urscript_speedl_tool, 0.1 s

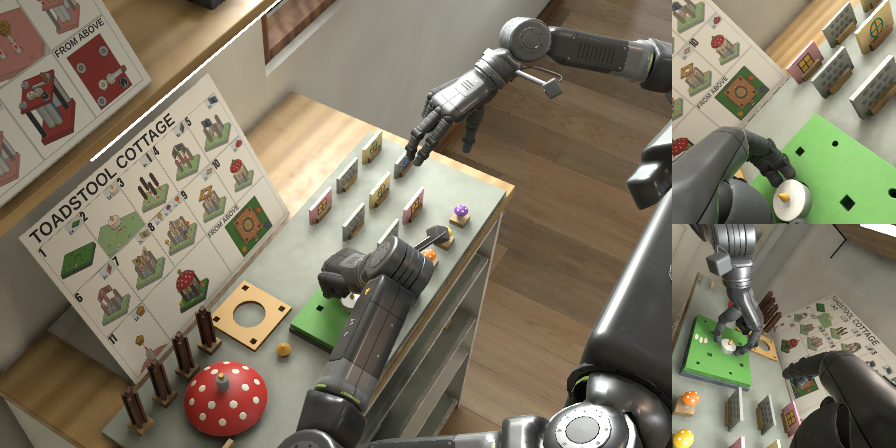R 172 978 999, -26 95 -17, -80 -31 -51, 96, tips 15 -12 123, 24 105 124, 6 106 125, -10 40 66, -21 39 60. L 23 1104 794, -1 100 2, 67 2 -74, 37, tips 15 -21 124, 24 -73 126, 6 -74 126, -10 -42 56, -22 -42 51. Base. Camera 2014, 0 76 65, 100 0 0

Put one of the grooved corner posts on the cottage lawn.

speedl(in_tool([0.000, 0.000, 0.000, 0.00, 0.00, 0.00]), a=5) # right
rq_move(0) # right
set_thumb([0.000, 0.000, 0.000]) # right
set_index([0.000, 0.000, 0.000]) # right
set_middle([0.000, 0.000, 0.000]) # right
set_ring([0.000, 0.000, 0.000]) # right
set_little([0.000, 0.000, 0.000]) # right
speedl(in_tool([0.000, 0.000, 0.000, 0.00, 0.00, 0.00]), a=5) # left
rq_move(129) # left
set_thumb([0.000, 0.000, 0.000]) # left
set_index([0.000, 0.000, 0.000]) # left
set_middle([0.000, 0.009, 0.001]) # left
set_ring([0.000, 0.000, 0.040]) # left
set_little([0.004, 0.012, 0.044]) # left
set_base([0.000, 0.000, 0.00])
